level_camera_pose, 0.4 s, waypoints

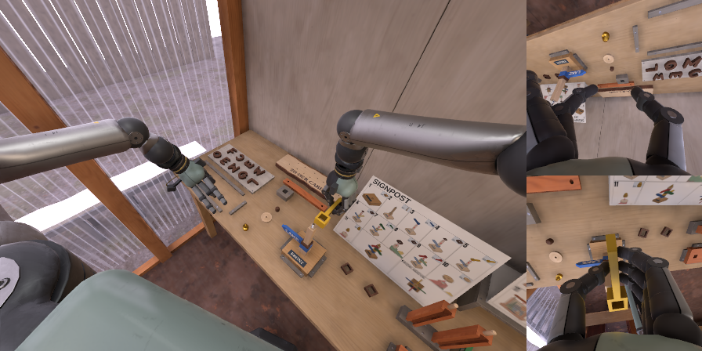R 246 561 393, 6 100 -7, 69 -9 -72, 6, tips 0 -13 145, 23 11 147, 0 11 147, -23 11 147. L -178 552 465, 47 87 16, -39 5 92, 49, tips 0 35 145, 23 -102 129, 0 -32 146, -23 -101 131. Base. Camera 834, 0 73 69, 100 0 0
R561640348506600493569491428006t500500500i500500500m500500500r500500500 L455638366547587516461505592049t500500500i500500500m500500500r500500500 B500500500

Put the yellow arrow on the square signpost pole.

R555640348506600493569491428000t500522489i500489495m500487494r500486494 L456638366547587516461504592049t500501500m500501500r500498499
